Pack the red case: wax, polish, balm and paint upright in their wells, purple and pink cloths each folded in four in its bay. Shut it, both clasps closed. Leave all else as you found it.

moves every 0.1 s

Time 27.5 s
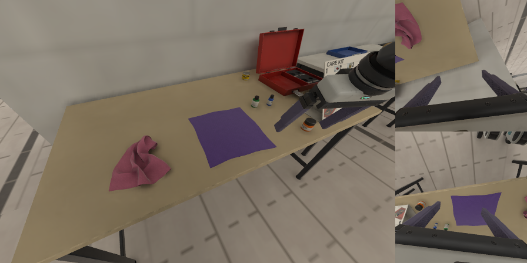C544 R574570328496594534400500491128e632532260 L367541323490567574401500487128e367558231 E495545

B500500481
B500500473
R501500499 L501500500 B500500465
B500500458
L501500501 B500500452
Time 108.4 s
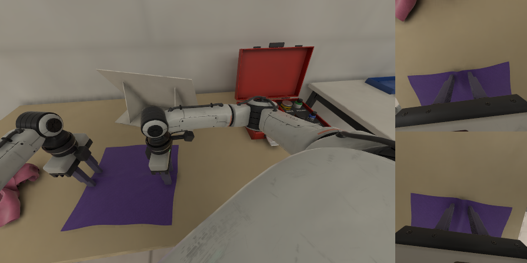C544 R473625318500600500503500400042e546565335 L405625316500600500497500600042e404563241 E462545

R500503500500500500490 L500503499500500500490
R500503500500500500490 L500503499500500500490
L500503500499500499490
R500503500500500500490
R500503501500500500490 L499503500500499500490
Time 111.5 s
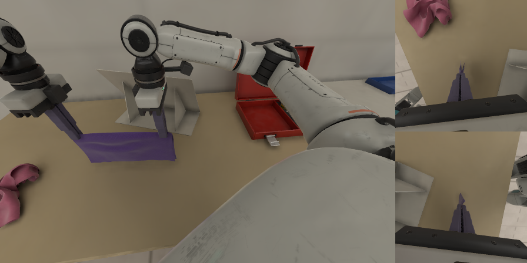C544 R473583331500600500503500400003e545532340 L405583329500600499497501600002e419531257 E462545

hold
hold
hold
hold
hold
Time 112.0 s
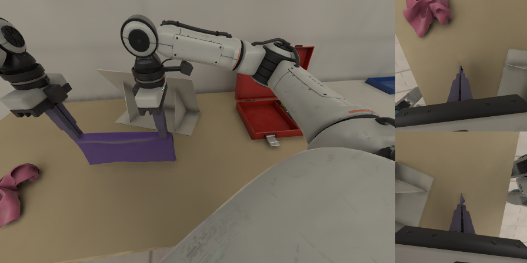C544 R473583331500600500502500400003e545532341 L405583329500600500497500600002e419531257 E462545

hold
hold
hold
hold
hold
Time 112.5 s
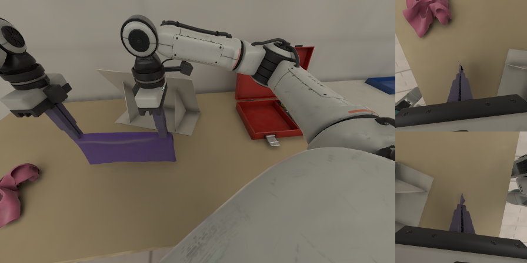C544 R473583331500600500502500400003e545532341 L405583329500600500497500600002e419531257 E462545

hold
R500503494 L500503494
R500506487 L500506488
R500511478 L500511478
R501515470 L500515469e462526470
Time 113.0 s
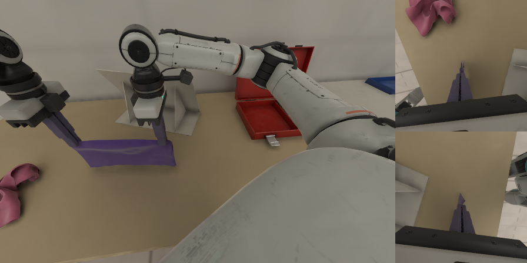C544 R473586324500600500502500400003e545534341 L405586322500600500497500600002e410538252 E462545

R501520466 L500520465500500500500e462520466
R501523465 L501523464e465510463
R501525466 L502525465e471508465
R501526468 L502527467e478512469
R501526471 L501528471e485517475
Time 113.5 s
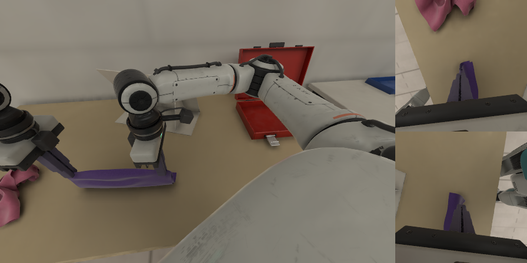C544 R473600305500600500502500400003e540539340 L406600303499600501497499600002e392546232 E462545

R501527474 L501528475e489518477
R500528478 L501528478
R500528481 L500528480
R501528482 L500528481
R501527481 L501527482
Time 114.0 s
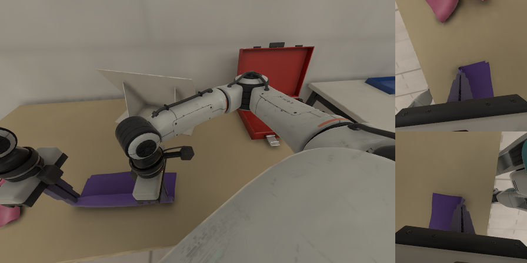C544 R474615293500600500502500400003e535548338 L406615292500600500497500600002e387555220 E462545

R500524482 L501524482
R500519484 L500519484
R500512488 L500512488
R500505493500500500533 L500506493500500499533
R501503497 L500502497
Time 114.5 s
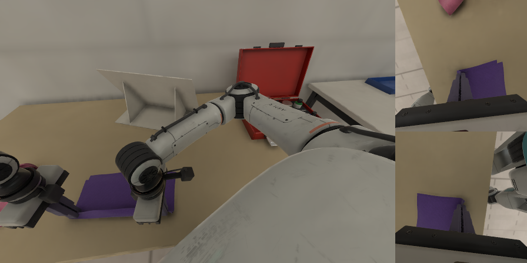C544 R474622287500600500502500400003e530554336 L406623285500600501497499600002e385560213 E462545

hold
hold
hold
hold
R500499500 L500499500
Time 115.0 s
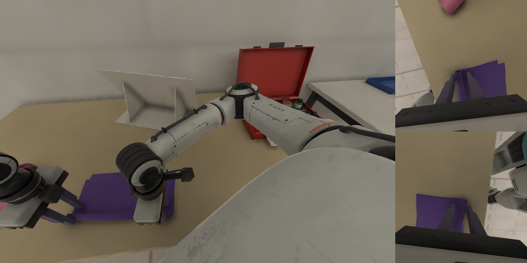C544 R474623287500600500502500400036e530554336 L406623285500600500497500600035e385560212 E462545

R500494499e498493501 L500494499
R500488499500499500500 L500488497
R498481500500497500500 L502481495500498500500
R495477504500494501500 L505477492500494500500
R488481514500486501500 L512481488500486499500
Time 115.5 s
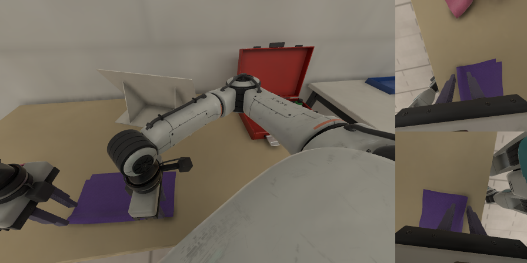C544 R472614288499600500510500401036e529549337 L408614282500600501490499599035e384557211 E462545

R481488524499478501536 L519488486500478498536
R475494529499472502500 L524495487500472498500
R472498531500469502500 L528499490500469498500e501504500
R470501528500467502500 L530500495500467498500
R470501523499467502500 L529501500501467498500
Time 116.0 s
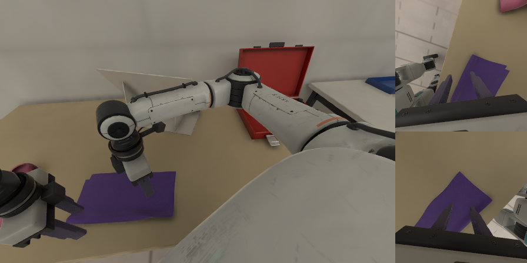C544 R457612303498600497562499421063e528545337 L422611277503600503438499579067e384559210 E462545

R472501518499467502500 L527502504501467498500
R474502514499467503500 L526502507501467498500
R476503512498467502500 L524503510502467498500
R478504511498467502500e483498493 L521504511502467498500e507504514
R480506509499468502500 L518506510502468499500e506498514
